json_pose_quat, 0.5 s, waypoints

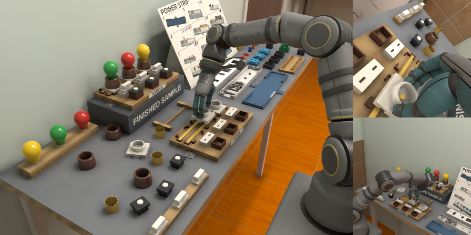R 463 -108 59, 1 -1 -100, 1 100 -1, 30, tips 13 16 105, 20 59 105, 5 59 106. Base. Camera 92 645 578, 44 -71 -54, -85 -52 0
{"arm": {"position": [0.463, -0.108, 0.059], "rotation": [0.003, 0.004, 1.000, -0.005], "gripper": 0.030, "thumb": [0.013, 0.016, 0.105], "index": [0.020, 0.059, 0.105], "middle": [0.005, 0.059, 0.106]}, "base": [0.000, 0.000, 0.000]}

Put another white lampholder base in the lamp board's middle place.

{"arm": {"position": [0.463, -0.109, 0.059], "rotation": [0.003, 0.010, 1.000, -0.005], "gripper": 0.015, "thumb": [0.015, 0.038, 0.100], "index": [0.019, 0.049, 0.103], "middle": [0.005, 0.048, 0.102]}}
